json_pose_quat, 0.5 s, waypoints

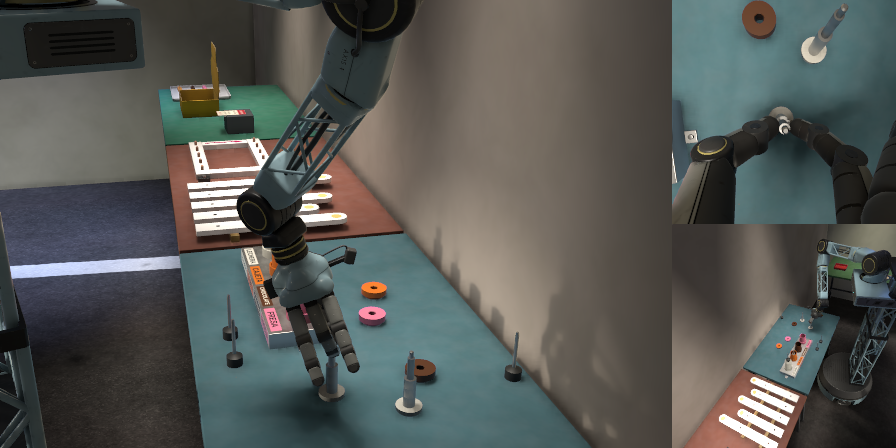R 452 -142 892, 32 -18 -93, -38 -92 5, 10, tips 0 -17 176, 30 124 158, 0 16 178, -30 125 157. Camera -91 -1154 1576, 44 81 -37, 88 -48 1
{"arm": {"position": [0.452, -0.142, 0.892], "rotation": [0.060, 0.965, -0.188, 0.175], "gripper": 0.010, "thumb": [0.000, -0.017, 0.176], "index": [0.030, 0.124, 0.158], "middle": [0.000, 0.016, 0.178], "ring": [-0.030, 0.125, 0.157]}}

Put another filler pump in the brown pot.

{"arm": {"position": [0.450, -0.136, 0.919], "rotation": [0.057, 0.966, -0.182, 0.176], "gripper": 0.000, "thumb": [0.000, -0.003, 0.170], "index": [0.030, 0.110, 0.169], "middle": [0.000, -0.003, 0.169], "ring": [-0.030, 0.111, 0.168]}}
